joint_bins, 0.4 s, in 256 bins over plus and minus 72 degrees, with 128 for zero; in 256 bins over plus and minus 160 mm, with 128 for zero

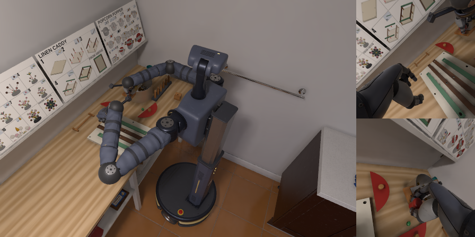R joints 86 2 -89 78 50 -107 109, 587 15 1025, 1 -6 -100, 78 -63 4, 12, tips 15 34 123, 23 61 125, 6 61 125, -10 42 56, -22 42 51. L joints 88 87 -70 138 74 -79 53, 410 314 1124, 0 -1 -100, -100 -3 0, 25, tips 15 -19 124, 15 -74 125, 6 -44 74, -10 -40 66, -21 -39 60. Torso joints 744. Base. Camera -334 761 2090, 36 -56 -75, -79 -60 7

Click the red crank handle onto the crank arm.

145 130 123 122 139 130 114 0 128 128 128 128 128 128 128 128 128 128 128 128 128 128 128 128 128 129 128 129 127 128 65 128 128 128 128 128 128 128 128 128 128 128 128 128 128 128 126 128 128 128
